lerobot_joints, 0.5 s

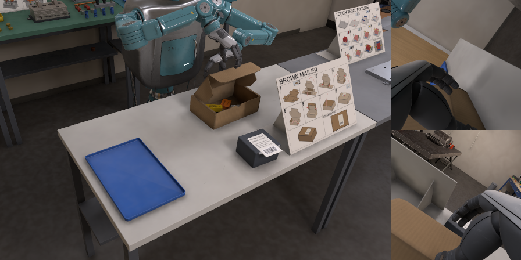R joints 116 27 -80 108 64 -82 83, 552 -25 265, 13 22 -97, 99 3 14, 60, tips 15 9 124, 21 84 126, 4 85 125. L joints 73 46 -65 130 81 -52 -22, 400 28 102, 20 -27 -94, 9 96 -25, 72, tips 15 -3 124, 21 -90 125, 4 -91 125. Torso joints 220. Base. Camera 1506 -939 905, -63 50 -60, 59 81 6
{"right_j1.pos": 115.7, "right_j2.pos": 27.2, "right_j3.pos": -79.6, "right_j4.pos": 107.7, "right_j5.pos": 64.3, "right_j6.pos": -82.4, "right_j7.pos": 83.2, "right_grip.pos": 62, "right_thumb_x.pos": 14.9, "right_thumb_y.pos": 9.5, "right_thumb_z.pos": 124.5, "right_index_x.pos": 20.9, "right_index_y.pos": 84.0, "right_index_z.pos": 125.5, "right_middle_x.pos": 4.1, "right_middle_y.pos": 84.5, "right_middle_z.pos": 125.5, "left_j1.pos": 73.2, "left_j2.pos": 45.9, "left_j3.pos": -65.4, "left_j4.pos": 129.6, "left_j5.pos": 81.4, "left_j6.pos": -51.7, "left_j7.pos": -21.6, "left_grip.pos": 76, "left_thumb_x.pos": 14.7, "left_thumb_y.pos": -3.1, "left_thumb_z.pos": 124.4, "left_index_x.pos": 21.0, "left_index_y.pos": -90.4, "left_index_z.pos": 125.0, "left_middle_x.pos": 3.9, "left_middle_y.pos": -90.8, "left_middle_z.pos": 124.9, "t1.pos": 220.3, "forward.pos": 0.0, "left.pos": 0.0, "turn_left.pos": 0.0}

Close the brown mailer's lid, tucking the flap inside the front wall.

{"right_j1.pos": 116.1, "right_j2.pos": 25.5, "right_j3.pos": -80.0, "right_j4.pos": 106.8, "right_j5.pos": 64.1, "right_j6.pos": -84.0, "right_j7.pos": 84.6, "right_grip.pos": 62, "right_thumb_x.pos": 14.9, "right_thumb_y.pos": 9.9, "right_thumb_z.pos": 124.5, "right_index_x.pos": 20.9, "right_index_y.pos": 84.0, "right_index_z.pos": 125.5, "right_middle_x.pos": 4.4, "right_middle_y.pos": 84.0, "right_middle_z.pos": 125.3, "left_j1.pos": 73.6, "left_j2.pos": 44.0, "left_j3.pos": -66.2, "left_j4.pos": 129.8, "left_j5.pos": 78.7, "left_j6.pos": -52.5, "left_j7.pos": -19.9, "left_grip.pos": 76, "left_thumb_x.pos": 14.7, "left_thumb_y.pos": -3.2, "left_thumb_z.pos": 124.4, "left_index_x.pos": 21.0, "left_index_y.pos": -90.6, "left_index_z.pos": 125.0, "left_middle_x.pos": 4.0, "left_middle_y.pos": -90.9, "left_middle_z.pos": 124.9, "t1.pos": 220.3, "forward.pos": 0.1, "left.pos": -0.1, "turn_left.pos": 0.0}
